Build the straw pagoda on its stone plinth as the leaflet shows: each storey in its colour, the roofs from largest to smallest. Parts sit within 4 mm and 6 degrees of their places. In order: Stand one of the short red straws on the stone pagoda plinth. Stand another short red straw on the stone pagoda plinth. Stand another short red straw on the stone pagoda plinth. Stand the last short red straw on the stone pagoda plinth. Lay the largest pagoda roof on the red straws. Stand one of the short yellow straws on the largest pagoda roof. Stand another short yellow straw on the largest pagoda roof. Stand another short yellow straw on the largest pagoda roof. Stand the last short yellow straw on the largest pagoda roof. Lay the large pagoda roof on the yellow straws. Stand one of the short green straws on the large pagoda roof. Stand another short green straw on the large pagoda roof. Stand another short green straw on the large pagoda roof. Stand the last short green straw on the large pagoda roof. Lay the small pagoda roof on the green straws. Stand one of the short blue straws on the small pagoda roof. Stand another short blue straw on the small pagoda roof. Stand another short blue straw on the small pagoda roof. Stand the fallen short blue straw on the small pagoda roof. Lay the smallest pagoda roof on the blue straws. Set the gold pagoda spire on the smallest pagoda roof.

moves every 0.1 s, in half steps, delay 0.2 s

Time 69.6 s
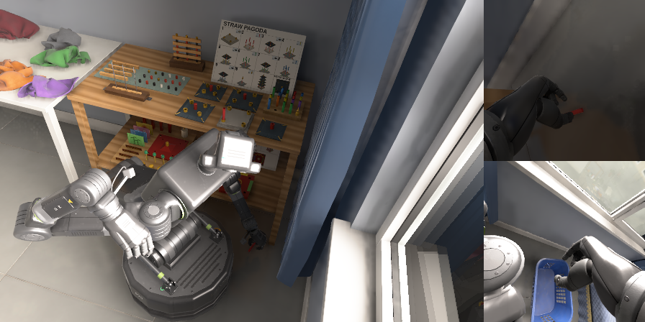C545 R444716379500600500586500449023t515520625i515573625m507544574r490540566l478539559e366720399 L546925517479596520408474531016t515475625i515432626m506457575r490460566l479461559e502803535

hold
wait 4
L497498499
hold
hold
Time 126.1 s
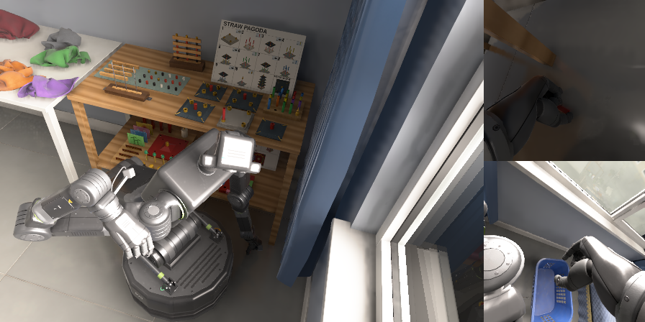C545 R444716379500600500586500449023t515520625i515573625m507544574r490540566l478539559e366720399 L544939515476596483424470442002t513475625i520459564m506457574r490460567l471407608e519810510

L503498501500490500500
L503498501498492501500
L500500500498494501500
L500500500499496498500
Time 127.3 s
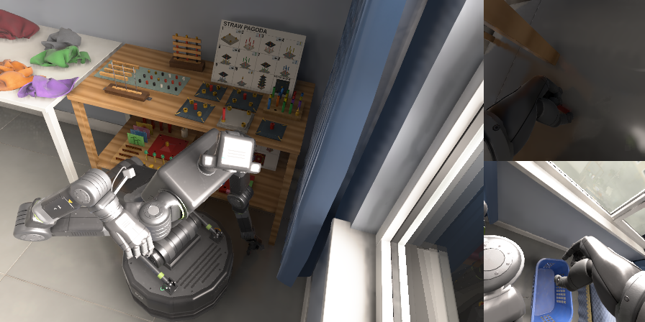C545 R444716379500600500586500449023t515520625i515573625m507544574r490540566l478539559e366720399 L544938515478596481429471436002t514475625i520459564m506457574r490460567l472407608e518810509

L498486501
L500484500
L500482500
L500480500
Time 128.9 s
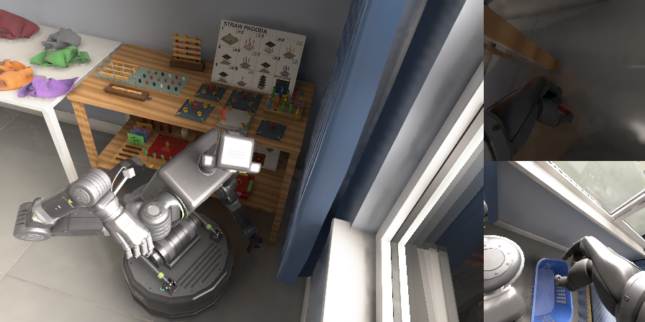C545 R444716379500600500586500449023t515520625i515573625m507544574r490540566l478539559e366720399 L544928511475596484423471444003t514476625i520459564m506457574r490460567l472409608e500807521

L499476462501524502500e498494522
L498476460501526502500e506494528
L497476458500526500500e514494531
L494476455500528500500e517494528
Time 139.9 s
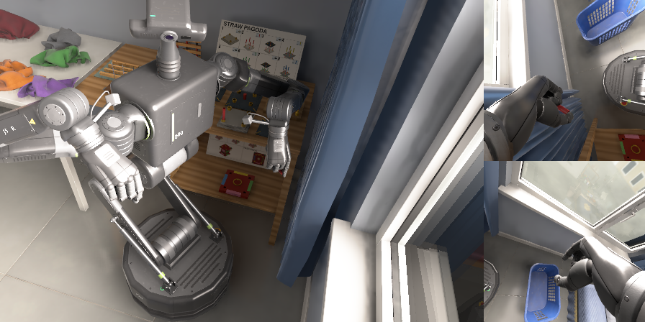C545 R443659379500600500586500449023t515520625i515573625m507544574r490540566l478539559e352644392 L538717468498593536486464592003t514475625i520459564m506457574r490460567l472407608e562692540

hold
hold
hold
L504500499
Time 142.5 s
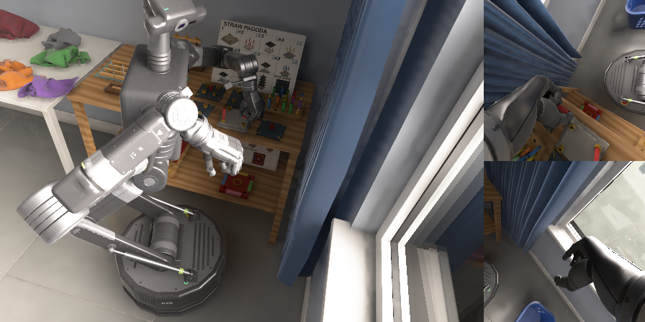C545 R498658402500600500599500516023t515520625i515573625m507544574r490540566l478539559e418644354 L515717531476593527430464562003t514475625i520459564m506457574r490460567l472407608e489691601

B499500511
hold
hold
hold
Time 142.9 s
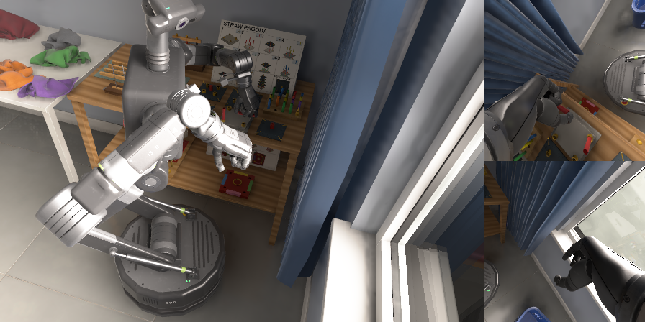C545 R502658406500600500598500521023t515520625i515573625m507544574r490540566l478539559e427644353 L511717536474593526427464558003t514475625i520459564m506457574r490460567l472407608e479691605

hold
hold
L501498515500492500500
L502498527499486498500
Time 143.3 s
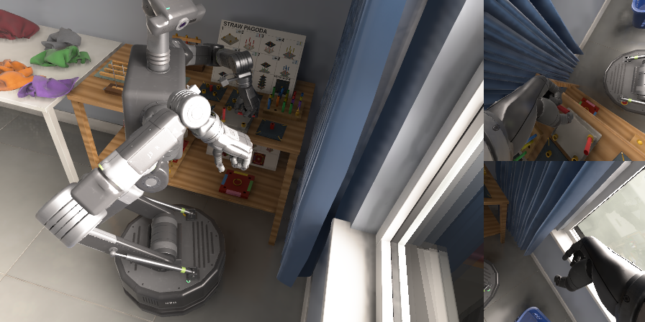C545 R503659405500600500598500521023t515520625i515573625m507544574r490540566l478539559e426644353 L512717535474593526427464558003t514475625i520459564m506457574r490460567l472407608e479691605

L500498539499480498500
L499498543499476498500
L499500548499474498500
L500502551499472496500
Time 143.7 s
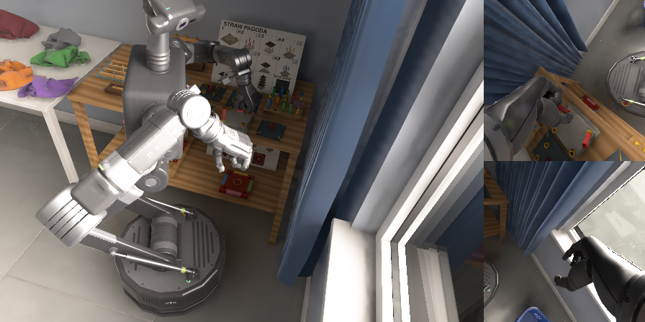C545 R502659405500600500598500521023t515520625i515573625m507544574r490540566l478539559e426644353 L511717541472593523421465550003t514475625i520459564m506457574r490460567l472407608e475689608

L500508556499470498500
L500510558501468497500
L500514558500466496500
L500520556499466496500
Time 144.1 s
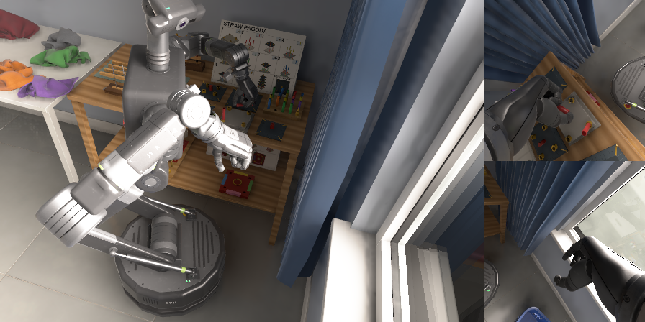C545 R502659405500600500598500521023t515520625i515573625m507544574r490540566l478539559e426644353 L511718551470594516411466532003t514475625i520459564m506457574r490460567l472407608e463684614

L500526556499466496500
L500530551499466496500
L501536547499466496500
L500542540499466498500
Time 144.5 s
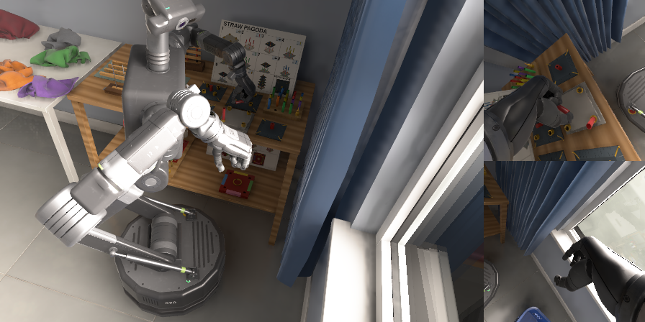C545 R502658405500600500598500521023t515520625i515573625m507544574r490540566l478539559e426644353 L510722563470595508405469510003t514475625i520459564m506457574r490460567l472407608e450676619

L499544532501468497500
L501544525501470497500
L500542517499474496500
L500540513499476496500
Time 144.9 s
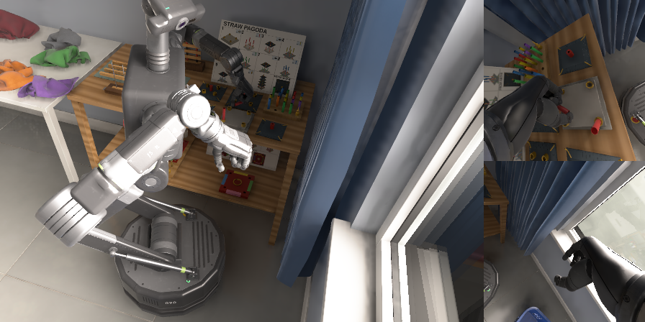C545 R502658406500600500598500521023t515520625i515573625m507544574r490540566l478539559e427644353 L510731570471596501405471487003t514475625i520459564m506457574r490460567l472407608e443671620

L501536508501478497500
L501530504500482500500
L503518501500490500500
hold
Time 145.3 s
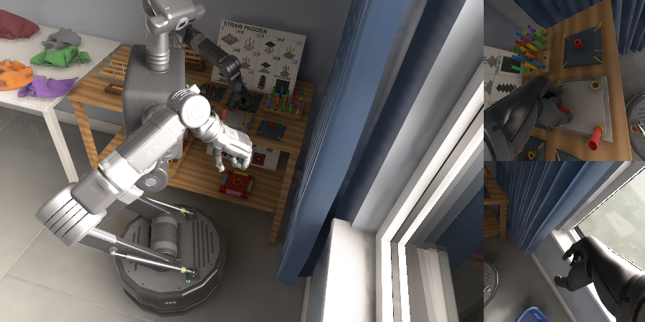C545 R502658406500600500598500521023t515520625i515573625m507544574r490540566l478539559e427644353 L510739572473596495408473471003t514475625i520459564m506457574r490460567l472407608e442672620

hold
L500500500500500500500
hold
hold
L502504499
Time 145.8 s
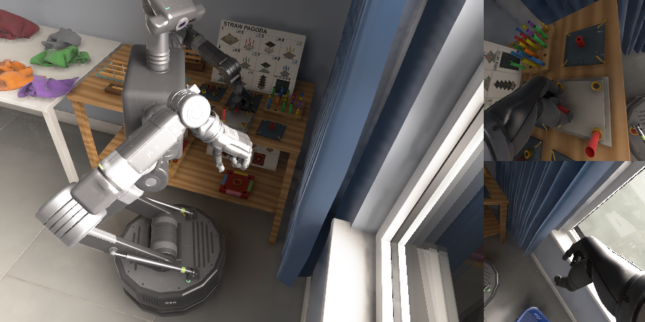C545 R502658406500600500598500521023t515520625i515573625m507544574r490540566l478539559e427644353 L510741572473596495409473469003t514475625i520459564m506457574r490460567l472407608e442674620

L502510499
L502512499
L503510501
L503506501
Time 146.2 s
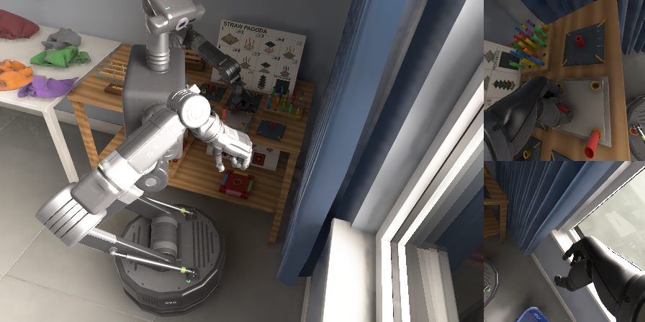C545 R502658405500600500598500521023t515520625i515573625m507544574r490540566l478539559e427644353 L510742572473596495409473469003t514475625i520459564m506457574r490460567l472407608e442674620

L502504499
hold
hold
hold
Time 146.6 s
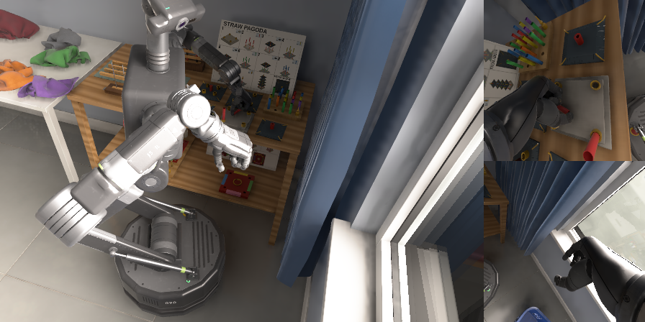C545 R502658406500600500598500521023t515520625i515573625m507544574r490540566l478539559e427644353 L510743572473596495409473469003t514475625i520459564m506457574r490460567l472407608e442675619

Lt500501500l501498499
Lt500501500l501499499
Lt500499500
Lt500499500l501499499
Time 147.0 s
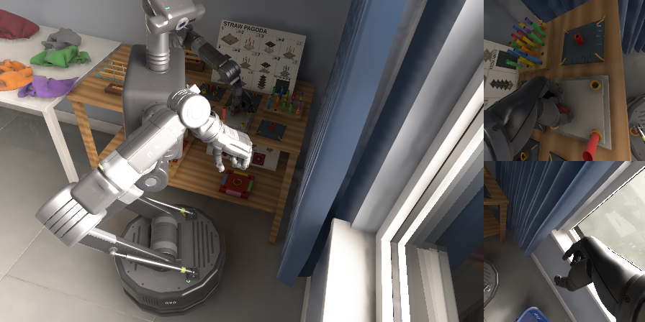C545 R502658406500600500598500521023t515520625i515573625m507544574r490540566l478539559e427644353 L510744572473596495409473469003t514476625i520459564m506457574r490460567l472407608e442675619

Ll501499499
hold
hold
hold
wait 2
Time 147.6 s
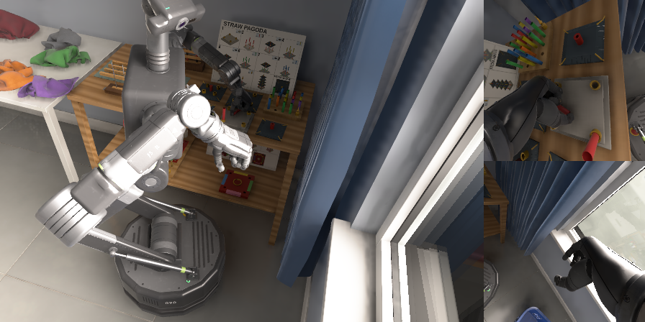C545 R502658405500600500598500521023t515520625i515573625m507544574r490540566l478539559e427644353 L510744572473596495409473469005t514477626i520459564m506457574r490460566l474409608e442675619

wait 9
Lt498501500l501498499
hold
Ll501499499
Ll501499499
hold
Lt499500500
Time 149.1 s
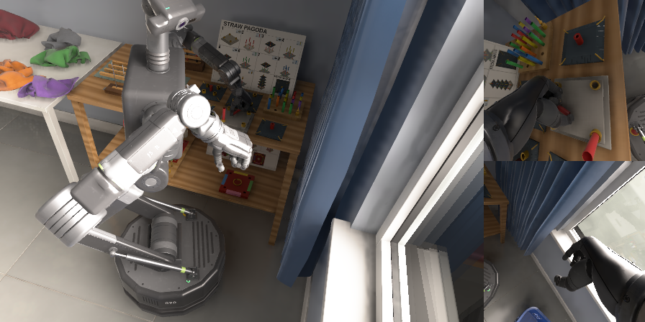C545 R502658406500600500598500521023t515520625i515573625m507544574r490540566l478539559e427644353 L510744572473596495409473469007t513479626i520459564m506457574r490460566l475409608e442675619

Ll501499499
hold
hold
hold
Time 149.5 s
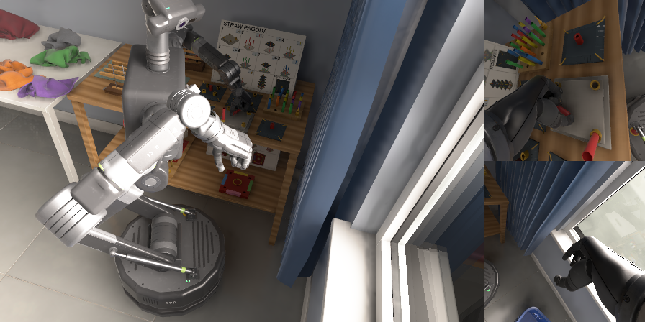C545 R502658406500600500598500521023t515520625i515573625m507544574r490540566l478539559e427644353 L510744572473596495409473469008t513481626i520459564m506457574r490460566l475410609e442675619

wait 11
Ll501498499
Lt498499500
Ll501499500
hold
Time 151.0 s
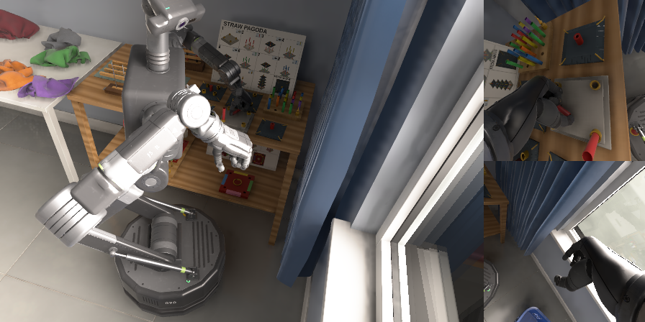C545 R502658406500600500598500521023t515520625i515573625m507544574r490540566l478539559e427644353 L510744572473596495409473469009t513481626i520459564m506457574r490460566l476411609e442675619

Lt498499500
Ll501497499
hold
hold
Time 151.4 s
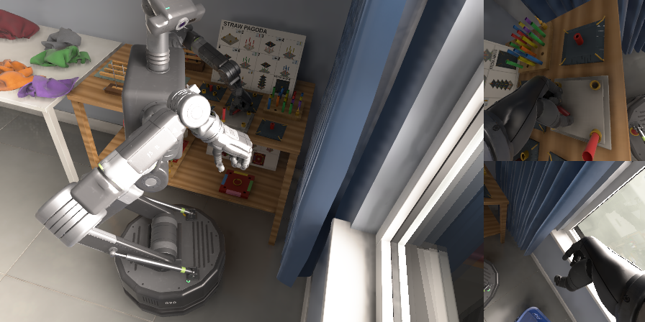C545 R502658406500600500598500521023t515520625i515573625m507544574r490540566l478539559e427644353 L510744572473596495409473469009t511482626i520459564m506457574r490460566l476409608e442675619

Lt501499501l500498499
Ll499498499
Ll499499500
Lt501500500l500499500
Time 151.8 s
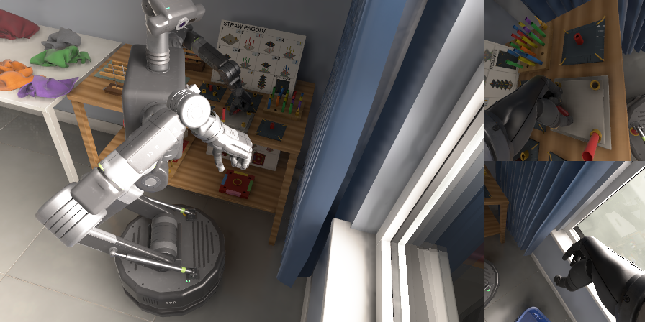C545 R502658406500600500598500521023t515520625i515573625m507544574r490540566l478539559e427644353 L510744572473596495409473469009t510481626i520459564m506457574r490460566l476407607e442675619

Lt500501500
Lt497506500l499499500
hold
Lt496506500
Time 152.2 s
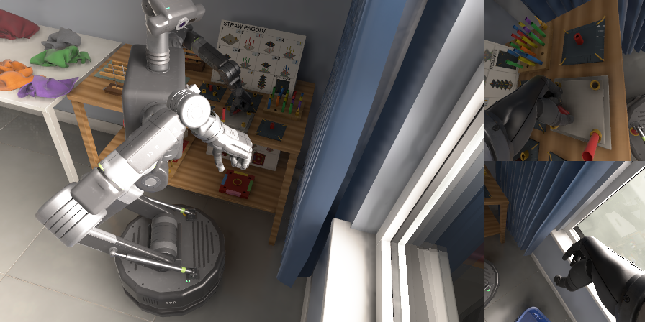C545 R502658406500600500598500521023t515520625i515573625m507544574r490540566l478539559e427644353 L510744572473596495409473469008t512481627i520459564m506457574r490460566l476406607e442675619

Lt496506499l499499500
Lt496506499l499499500
Lt496505499l499499500
Lt497506499l499499500
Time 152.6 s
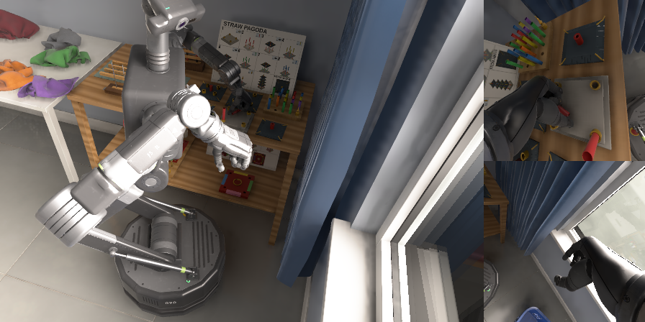C545 R502658406500600500598500521023t515520625i515573625m507544574r490540566l478539559e427644353 L510744572473596495409473469016t507488627i520459564m506457574r490460566l474406607e442675619

Ll499499500
Lt499502500l499499500
Lt499501500
Lt499503500l499499500
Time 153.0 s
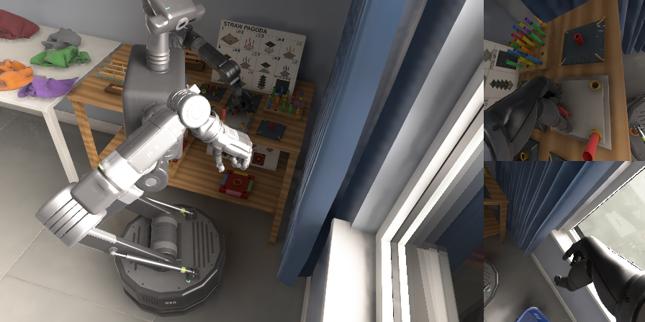C545 R502658406500600500598500521023t515520625i515573625m507544574r490540566l478539559e427644353 L510744572473596495409473469023t503496625i520459564m506457574r490460566l472404607e442675619

Lt498511498l498495498
L503492501t499510498
L500482500l499494497
L500468500l499495497
L502460499l499495497
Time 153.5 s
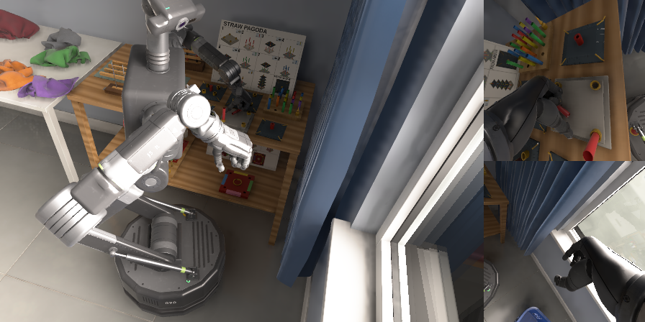C545 R502658406500600500598500521023t515520625i515573625m507544574r490540566l478539559e427644353 L510743572473596494409473468032t501505623i520459564m506457574r490460566l470400605e442675619

L503452501l499495497
L503450501
L503456501l499495497
L502466499l499496497
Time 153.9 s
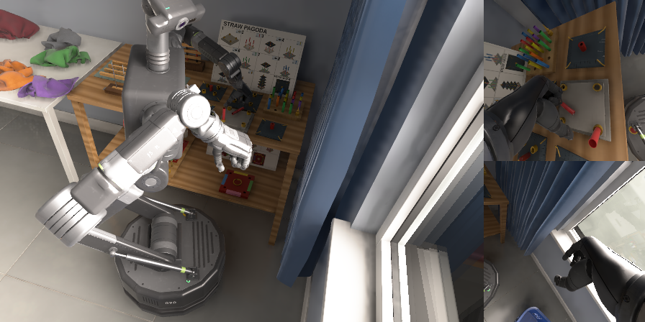C545 R502658406500600500598500521023t515520625i515573625m507544574r490540566l478539559e427644353 L510734572473596495409473469034t501507623i520459564m506457574r490460566l470395602e442671620

L500482500l498496497
Ll498496497
hold
Ll499496497
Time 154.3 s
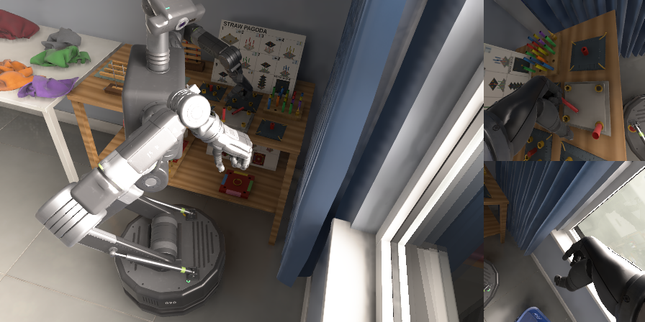C545 R502659405500600500598500521023t515520625i515573625m507544574r490540566l478539559e427644353 L510728572473596495409473468034t501507623i520459564m506457574r490460566l468392600e442669620

hold
Lt501501500i500505514l500497498
Lt506502501i500497543l501508505
Lt511504500i499466559l506541510
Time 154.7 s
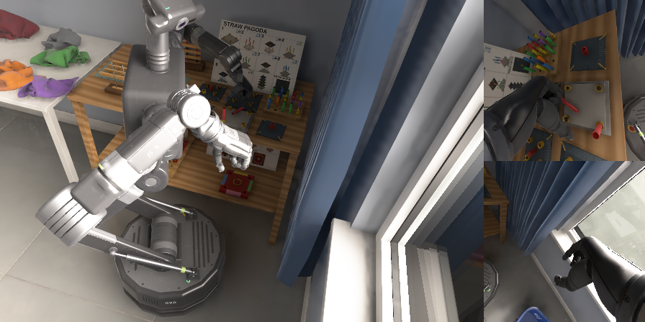C545 R502659406500600500598500521023t515520625i515573625m507544574r490540566l478539559e427644353 L510728572473596495409473469034t501507623i520459564m506457574r490460566l467388597e442669620

Lt512504500i496434543l511568489
Lt508503500i495442517l510559462
Ll506531457
Li498489497l502506475
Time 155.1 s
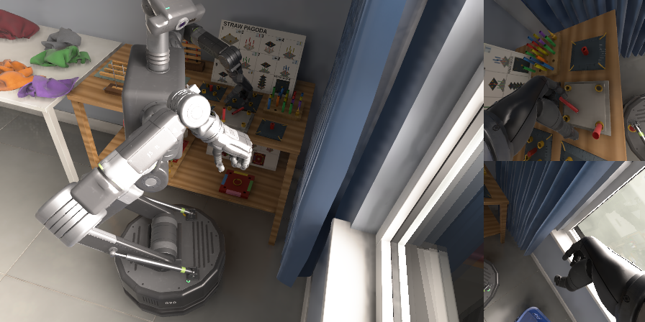C545 R502658406500600500598500521023t515520625i515573625m507544574r490540566l478539559e427644353 L510728572473596495409473469060t513511623i518415627m506457574r490460566l475446599e442669620

hold
hold
Ll500500498
hold
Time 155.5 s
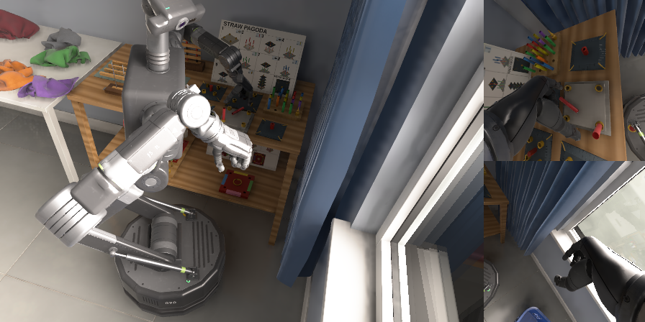C545 R502658406500600500598500521023t515520625i515573625m507544574r490540566l478539559e427644353 L510728572473596495409473469071t515512623i515395624m506457574r490460566l479461563e442669620

Ll500500498
Ll500500498
hold
L503498501t500498501i500508502
L505500507493508498500t500493501i500514502
L507500512483516496500t500488501i500517501
L508500516479522495500t500487501i500512500
L508500516476524494500i500511500
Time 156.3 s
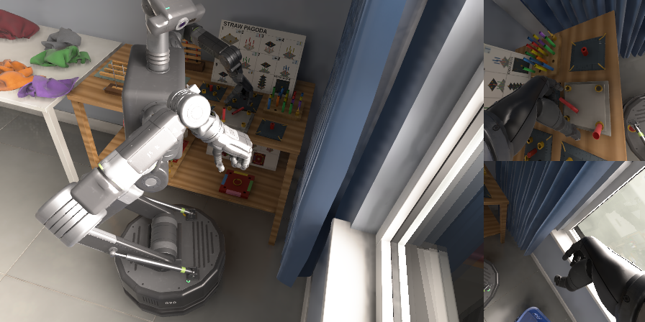C545 R502659405500600500598500521023t515520625i515573625m507544574r490540566l478539559e427644353 L510728573474596493408473471066t515510624i515402625m506457574r490460566l479461560e441667621

L508500514476524494500i500512500
L508500514476524494500t500497498i500512500
L507500512476524494500t500492499i500512500
L507500512478524493500t500490500i500505500
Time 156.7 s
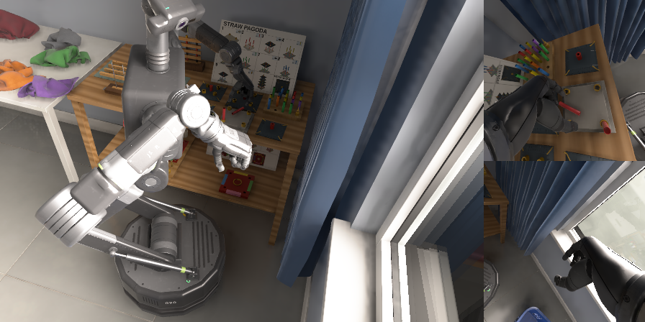C545 R502658406500600500598500521023t515520625i515573625m507544574r490540566l478539559e427644353 L511728575475595482404473491044t515497625i515419626m506457574r490460566l479461560e434655621

L507500512478524493500t500489500i500505500
L507502512476524494500t500489500i500504500
L509502512476524494500t500489500
L508504510476524494500t500497500i500501500
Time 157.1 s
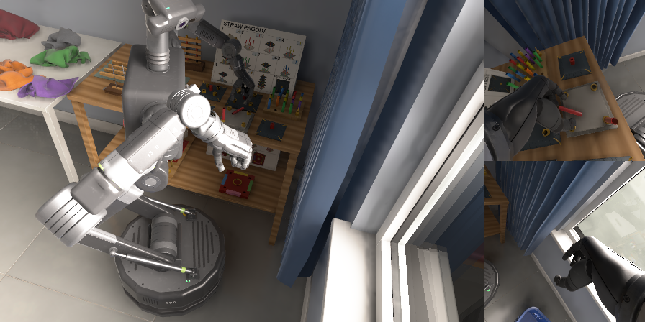C545 R502658406500600500598500521023t515520625i515573625m507544574r490540566l478539559e427644353 L512729578475593471403478512029t515487625i515429626m506457574r490460566l479461560e433651620

L506502511478524493500t501493499i501509498m500500499r500500499l500499499
L506502511478524493500t500499500i500501500m500499500r500500499
L508502510476524494500t500498500r499500500
L508506510476524494500t500491498i500506498m500500499r500500499l500500499
